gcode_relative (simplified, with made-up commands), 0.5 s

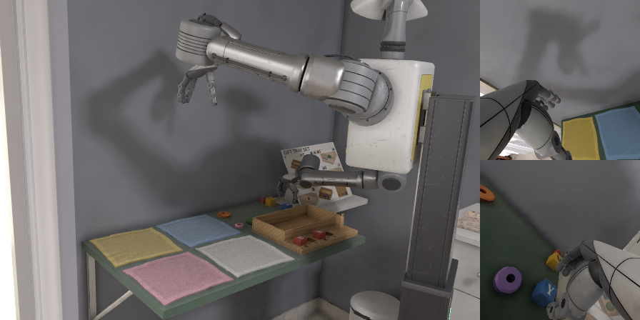R 550 -550 71, 7 -25 -96, 92 -35 16, 58, tips 13 14 134, 26 87 135, 7 88 135, -11 43 71. L 675 -17 528, 0 0 -100, -100 0 0, 104, tips 9 10 133, 25 -112 135, 6 -113 135, -11 -113 131. Base. Camera -195 1266 669, 47 -86 -22, -87 -49 4

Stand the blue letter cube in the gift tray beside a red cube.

T1 G91 G1 X1.5 Y-1.7 Z-3.1 A0.5 B-0.2 C-0.1 S57.7
